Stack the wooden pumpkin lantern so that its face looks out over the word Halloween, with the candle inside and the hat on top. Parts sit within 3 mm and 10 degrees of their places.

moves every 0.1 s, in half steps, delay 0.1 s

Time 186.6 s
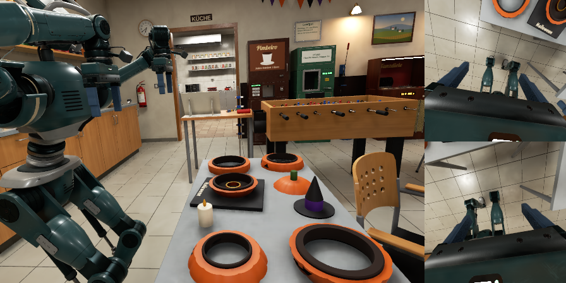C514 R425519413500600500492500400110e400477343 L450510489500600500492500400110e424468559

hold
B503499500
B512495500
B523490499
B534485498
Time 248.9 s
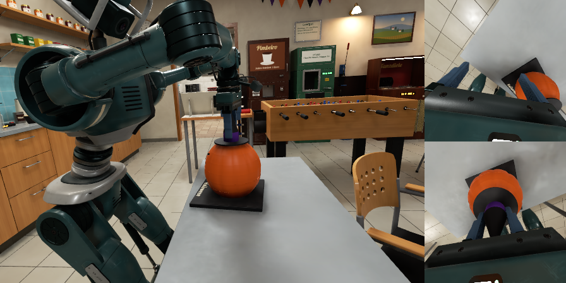C514 R511543422500600500466501406044e491483349 L513538484500600500542500409110e474486548

hold
hold
hold
hold
R502488500
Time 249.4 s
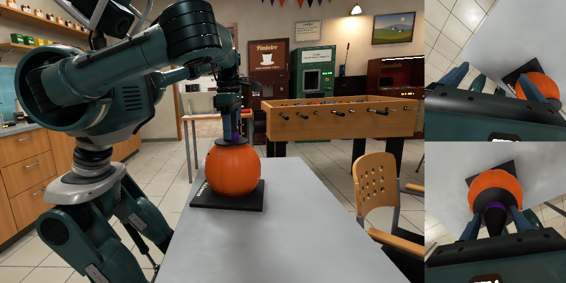C514 R511543422500600500466501406063e491484349 L513538484500600500542500409110e474486548

R502468500
R500442498
R499418496
R497410480500500500540
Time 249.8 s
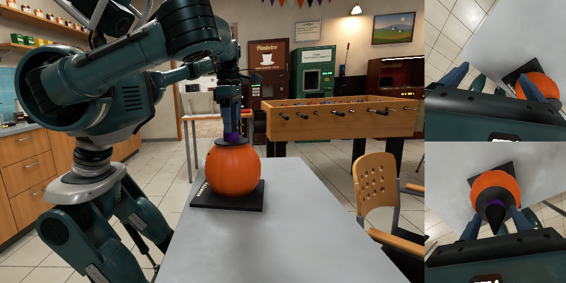C514 R511533421500600501466501406063e489478349 L513538484500600500542500409110e474486548

R496414456500500500540
R494440430500500500540
R492472410e461492427
R492494401
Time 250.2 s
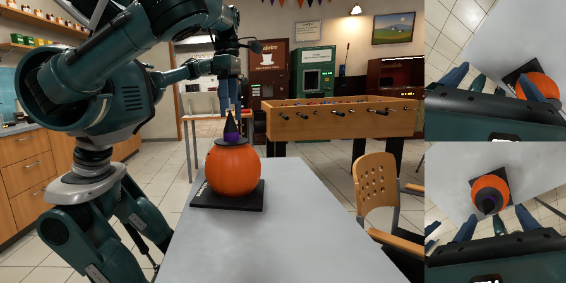C514 R510517410501600501466501406092e482474337 L513538484500600500542500409110e474486548

R492504401
R492514420498500500500
R496526454
R498526482
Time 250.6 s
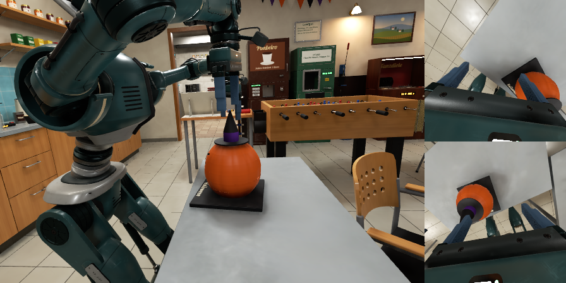C514 R507520390500600501466501406110e474478323 L513538484500600500542500409110e474486548

R501512496
hold
hold
hold
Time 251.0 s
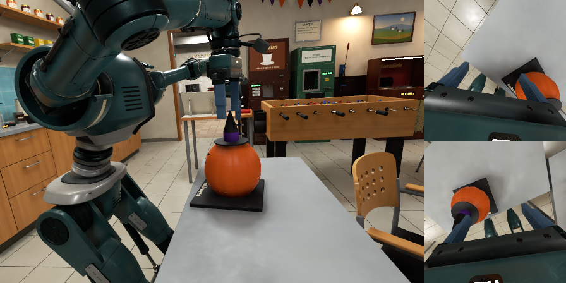C514 R508522389500600501466501406110e474479323 L513538484500600500542500409110e474486548

hold
hold
hold
hold
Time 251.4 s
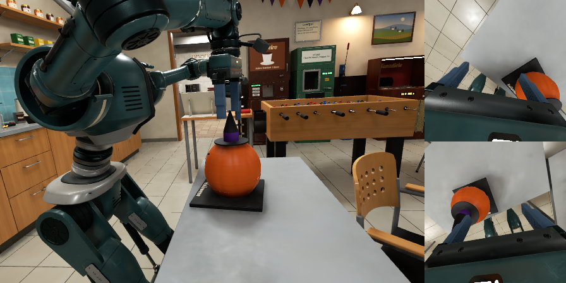C514 R508522389500600500466500406110e474479323 L513538484500600500542500409110e474486548

hold
hold
hold
hold
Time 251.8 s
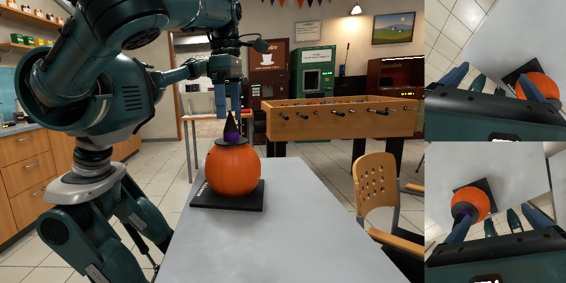C514 R508522389500600500466500406110e474479323 L513538484500600500542500409110e474486548

done
